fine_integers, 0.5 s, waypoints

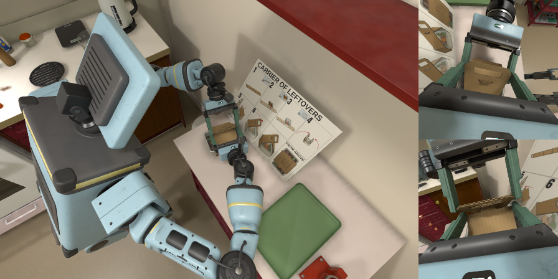R 508 -170 112, 35 91 -22, 93 -36 1, 100. L 509 -168 146, -21 -56 -80, -94 34 0, 99. Base. Camera 199 -505 868, 28 40 -87, 78 -62 -4
50755,-16984,11225,-16644,-11496,-13366,9958,50858,-16773,14586,14735,-21074,4919,9939,0,0,0

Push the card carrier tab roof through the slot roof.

50786,-16731,11438,-16563,-11381,-13309,9550,50695,-17336,14062,14689,-21108,4922,9518,1,-4,0
